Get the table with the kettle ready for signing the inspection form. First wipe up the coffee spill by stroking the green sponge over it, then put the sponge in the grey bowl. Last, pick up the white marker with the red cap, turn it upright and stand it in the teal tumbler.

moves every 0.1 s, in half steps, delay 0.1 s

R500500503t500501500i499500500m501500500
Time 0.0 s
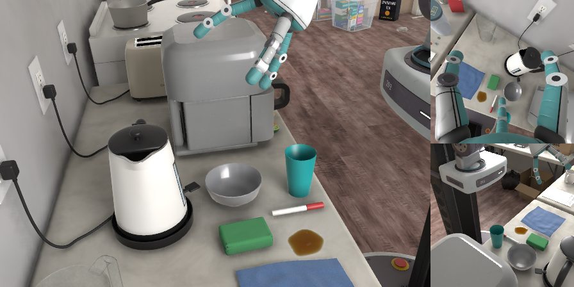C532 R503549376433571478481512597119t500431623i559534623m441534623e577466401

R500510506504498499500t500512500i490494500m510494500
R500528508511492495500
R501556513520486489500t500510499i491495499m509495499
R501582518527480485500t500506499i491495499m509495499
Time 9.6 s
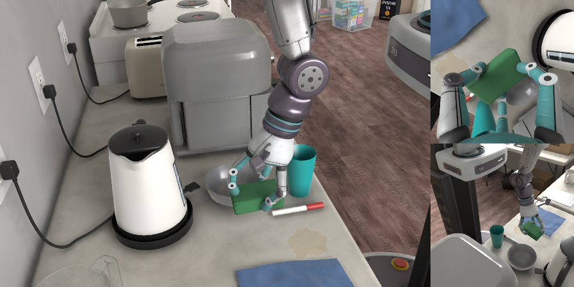C532 R507614391466594495446485583054t500466623i528516623m470517623e519504394

R472498587503522500500
R467500597503524500500
R467502597503522500500
R475504578503518500500
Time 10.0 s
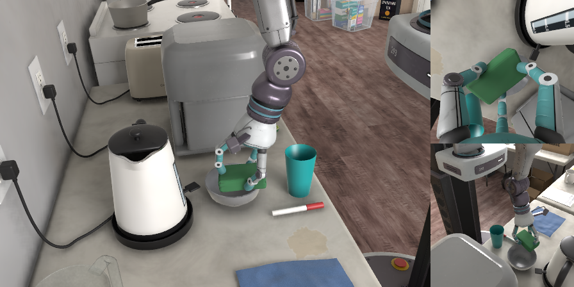C532 R500614409467594502459484590054t500466623i528516623m470517623e518503409

R486504555501512501500
R493502531
R498500516501502501500
hold
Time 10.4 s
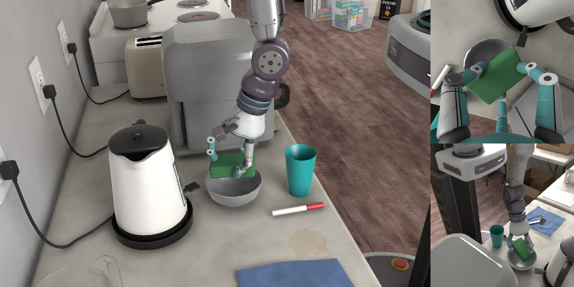C532 R498615416466594504464483592054t500466623i528516623m470517623e518504414

hold
hold
R501510504
R501522504
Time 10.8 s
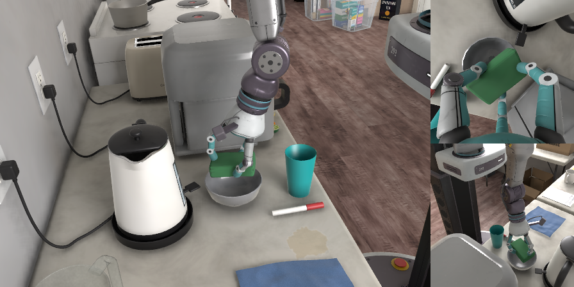C532 R498616417466594505464483592054t500466623i528516623m470517623e518505414

R501530504500502500500
R503534506
R503532506
R501526504
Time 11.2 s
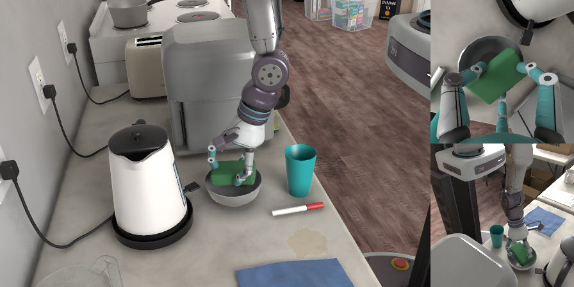C532 R498622417466594505465483592054t500466623i528516623m470517623e517512415

R503516503
R501506501499502501500
hold
hold
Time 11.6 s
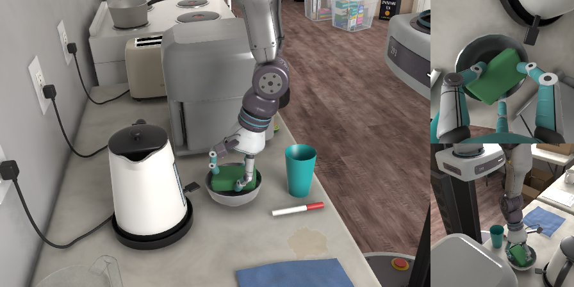C532 R498624418466594505466483592054t500466623i528516623m470517623e517514416

Rt500494500i506504500m496502500
Rt500486500i514508500m489506500
Rt500485499i511506500m488507499
Rt500491499m489506499
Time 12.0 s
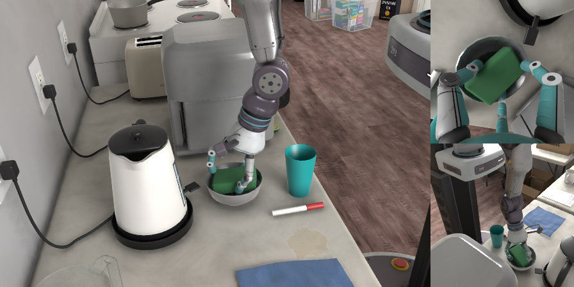C532 R498624418466594505466483592075t500454623i538522623m462522623e517514416

Rt500499500m496502500
R501500501t500503500m501500500
Rt500504500i496498500m505497500
Rt500508500i490494500m510494500
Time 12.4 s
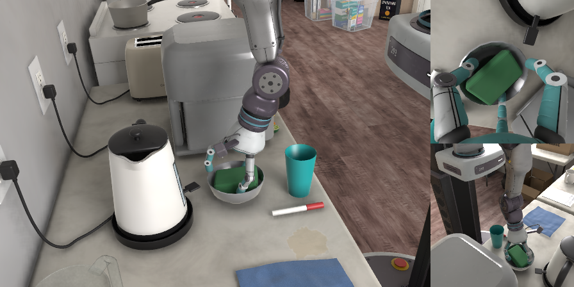C532 R498625418466594505466483592077t500455623i539522623m460523623e517514416

R501496501t500501500i501500500m501500500
R501484501t500498500i503502500
R503470500500498500500m496502500
R510454493
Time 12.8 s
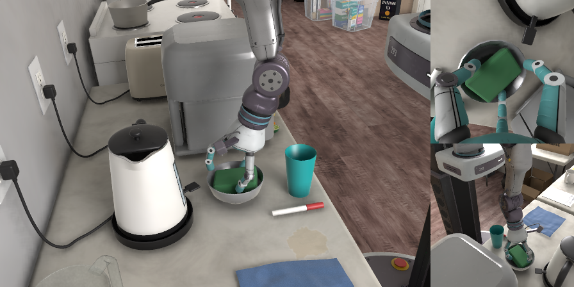C532 R498622418466594505466482592075t500455623i538522623m462522623e517511416

R517444486500496500500
R525454482500494500500
R525474482
R517490489500498500500
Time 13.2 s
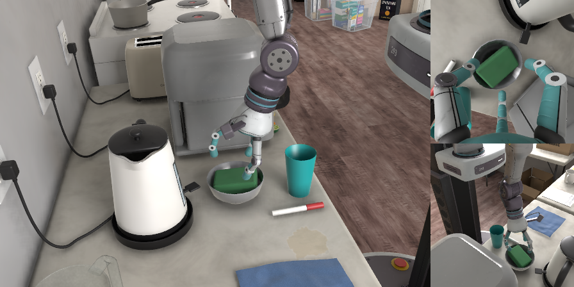C532 R502613414466594504463482591076t500455623i539522623m461522623e519502413

hold
hold
hold
R513502488502490496500t500512500i490494500m510494500
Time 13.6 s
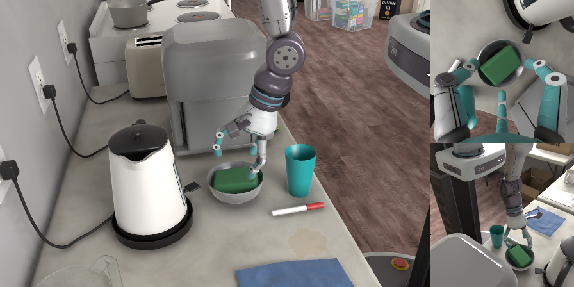C532 R503613414465594504463482591076t500455623i539522623m461522623e519502413

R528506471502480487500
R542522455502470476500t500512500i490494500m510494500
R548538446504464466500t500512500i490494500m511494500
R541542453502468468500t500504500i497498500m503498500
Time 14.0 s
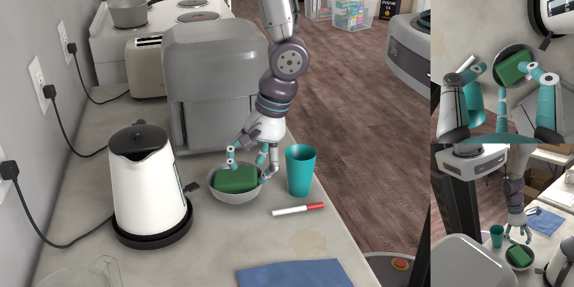C532 R510616407476597501447486584052t500468623i529517623m471517623e518503409

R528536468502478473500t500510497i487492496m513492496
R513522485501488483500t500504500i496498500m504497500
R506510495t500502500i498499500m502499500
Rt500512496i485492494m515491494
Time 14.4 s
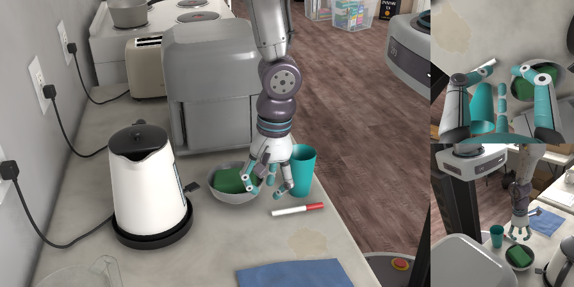C532 R515622402492600500434495575033t500477622i520512622m480512622e517508402

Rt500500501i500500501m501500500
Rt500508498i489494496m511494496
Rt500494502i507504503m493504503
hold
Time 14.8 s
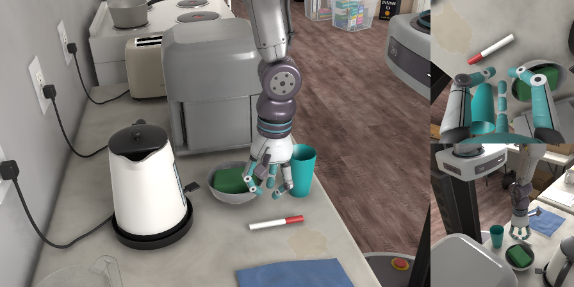C532 R515622401492600500434495575018t500483621i513507620m488507620e517508402

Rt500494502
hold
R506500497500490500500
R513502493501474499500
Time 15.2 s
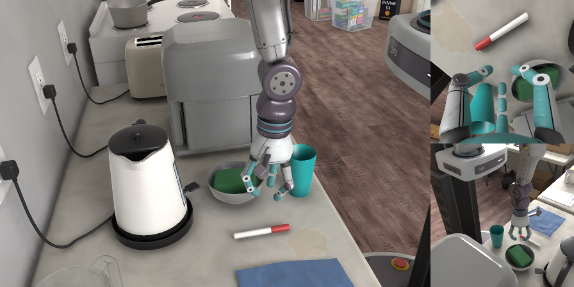C532 R515622401492600500434495575032t500476623i520511623m481511623e517508402

R522502488503456500500
R527502485503442500500
R529504484504436499500
R529506484504434499500
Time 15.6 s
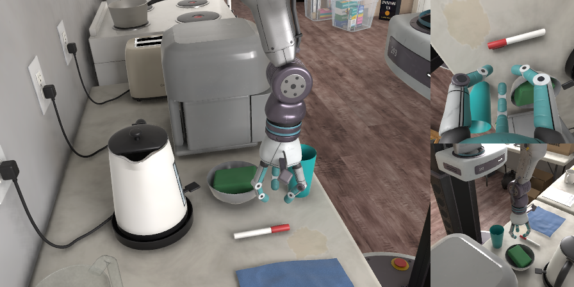C532 R519623399493600500413494549033t500476623i520512623m480511623e517509400

R527508485504434499500
R526508487504434499500
R523510492503440500500
R519508493503450500500
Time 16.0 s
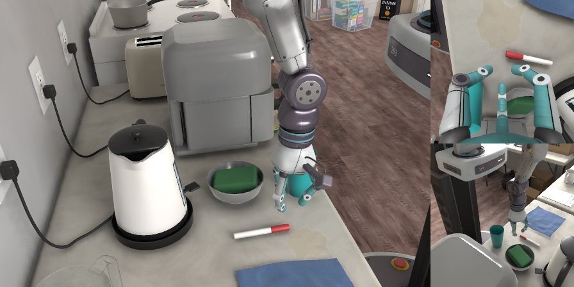C532 R525625395494600499400494500033t500476623i520512623m480511623e517512395

R513506496501464499500
R509502497501480499500
hold
R501500501
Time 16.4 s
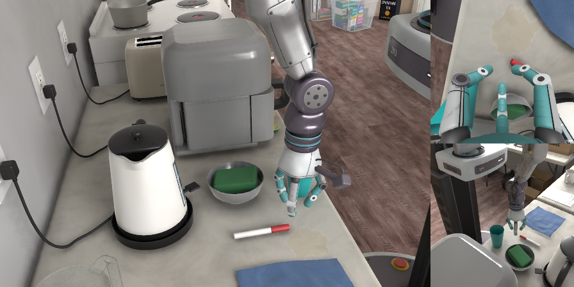C532 R527626394494600499402494483033t500476623i520512623m480511623e517513393

hold
hold
hold
R487506493500500497500
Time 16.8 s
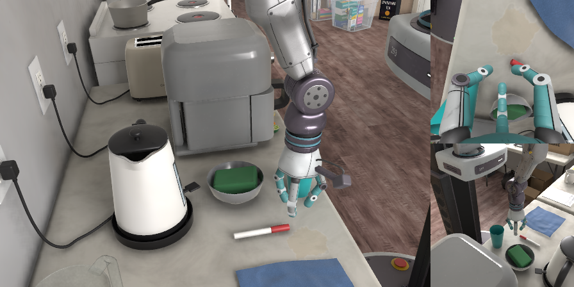C532 R527626394495600499402494483033t500476623i520512623m480511623e517514394

R476514484500500494500
R472524482502500493500
R475530485500502494500
R486530491
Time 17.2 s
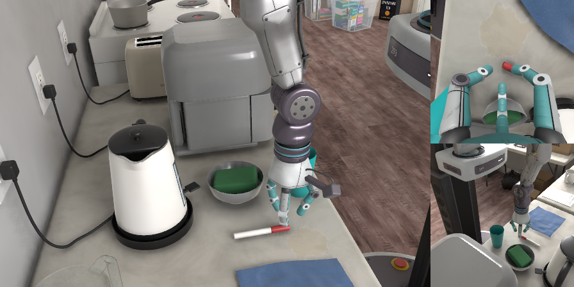C532 R522630391498600500401498483033t500476623i520512623m480511623e517515391

R494528497
R500526500
R501522501500500500500
R501512501
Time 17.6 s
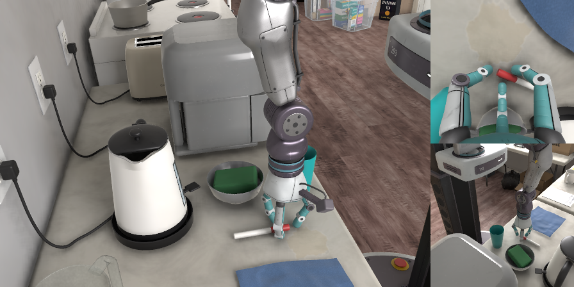C532 R521635390499600500401500484033t500477623i520512623m480511623e516521390

hold
hold
R504504499500498500500t500504500i496498500m503498500
R506498497500496500500
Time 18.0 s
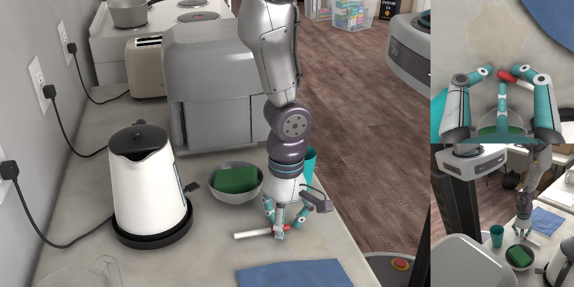C532 R521635390500600500401500484033t500477623i520512623m480511623e516521390

R504496496t500504500m504498500
Rt500504500i496498500m504498500
R501498501t500504500m504498500
Rt500504500i496498500m504498500
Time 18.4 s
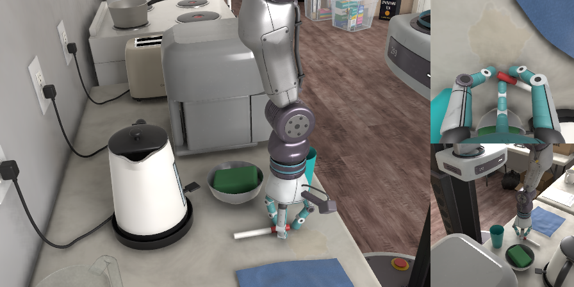C532 R522635390500600500402500482022t500482623i516509623m484509623e517521389

Rt500504500i496498500m504498500
Rt500504500i496498500m504498500
Rt500504500i498499500m504498500
Rt500501500i498499499m502499499
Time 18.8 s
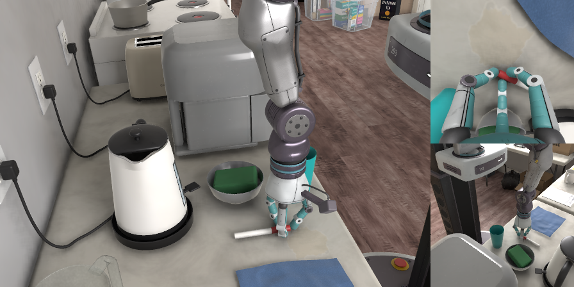C532 R522635390500600500402500482015t500487623i513507623m488507623e517521389

Rt500505497i492495495m508496495
Rt500509495i487492492m513493492
Rt500510494i486492491m514492491
Rt500509495i486492492m513492492
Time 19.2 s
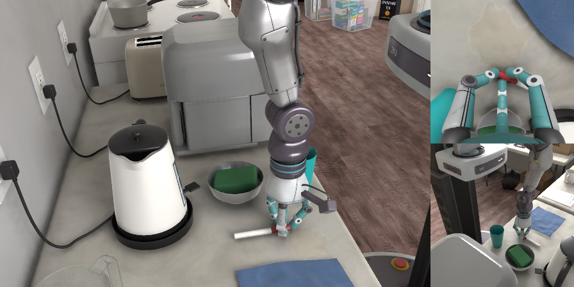C532 R522635390500600500402500482011t500489622i511507622m489506622e517521389

hold
Rt500508496
R501496501
R501484501
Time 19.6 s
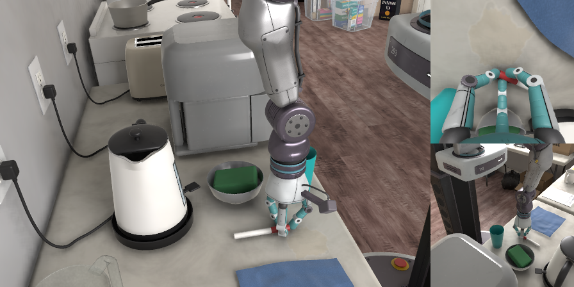C532 R522635390500600500402500482011t500489622i511507622m489506622e517521389

R501466501
R501450501
R501442501
R501446501
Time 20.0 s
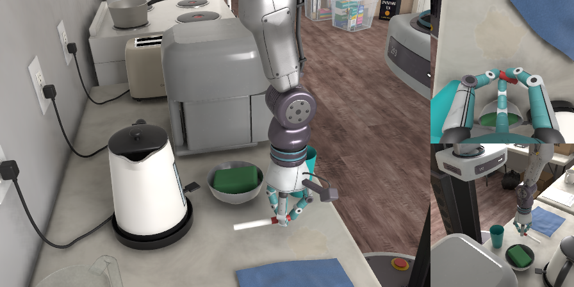C532 R522626390500600500402500482011t500489622i511507622m489506622e518512389

R501458501
R501476501
R500488503
hold
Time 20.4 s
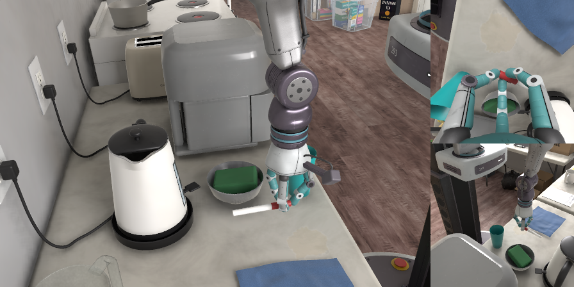C532 R522620390500600500402500482011t500489622i511507622m489506622e519506390

hold
hold
R503484509502502493500
R507464519503506480500
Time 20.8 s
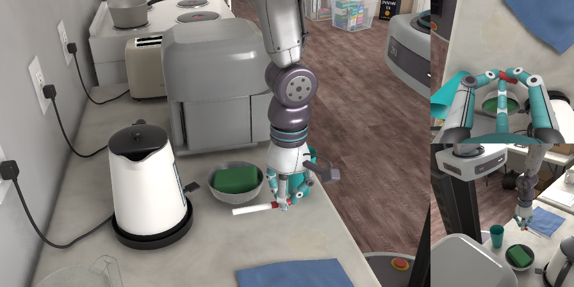C532 R522619390501600500402501482011t500489622i511507622m489506622e519505390

R512440533507510466500
R517422544506512453500
R523414550506516445500
R528416550503518439500
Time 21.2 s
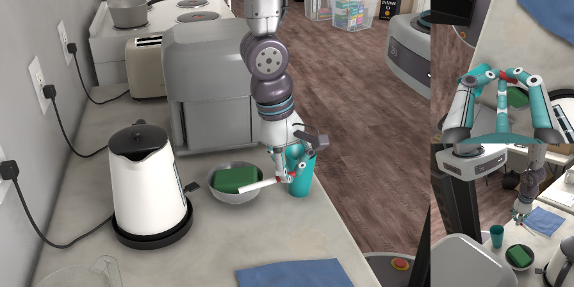C532 R526605399530595503405530491011t500489622i511507622m489506622e522495399

R531424548502518438500
R530432546499518438500
R528444545496520438500i486493492m514494492
R526456542495520439500i486493492m514494492
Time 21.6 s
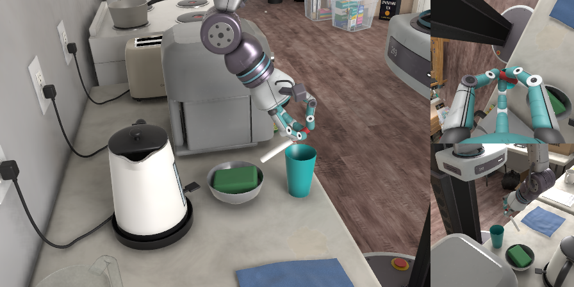C532 R532590408567574496426567502011t500489622i511507622m489506622e520497409

R524470540492520439500i486493492m514494492
R520482539490520440500i486493492m514494492
R515494533490518446500i486493492m514494492
R509502527491514459500i486493492m514494492
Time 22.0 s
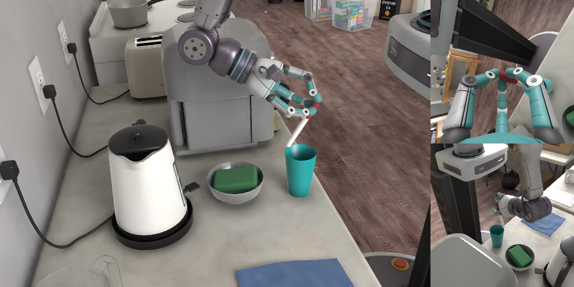C532 R536585415587545483455589506011t500489622i511507622m489506622e518509418

R507504516495508474500i486493492m514494492
R504504507498504489500i486493492m514494492
Ri486493492m514494492
Ri486494492m514494492
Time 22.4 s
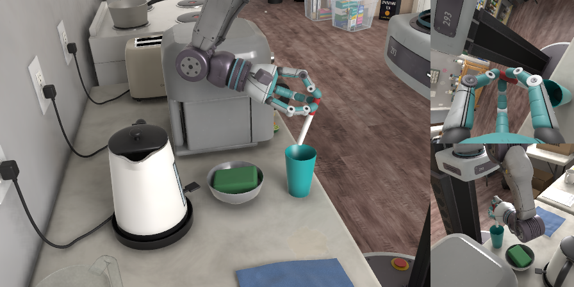C532 R537585418592530476470595505011t500489622i511507622m489506622e517522423

Ri486494492m514494492
Ri486494492m514494492
Ri486494492m514494492
Ri486494492m514494492
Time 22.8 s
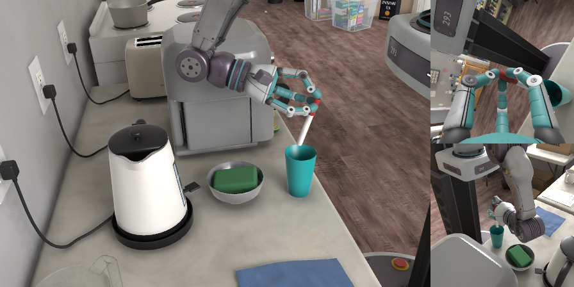C532 R537585418592530477470595505011t500489622i511507622m489506622e517522423

R501506501i486494492m514494492
R501522501i486494492m514494492
R500538503i486494492m514494492
R499548501i486494492m514494492
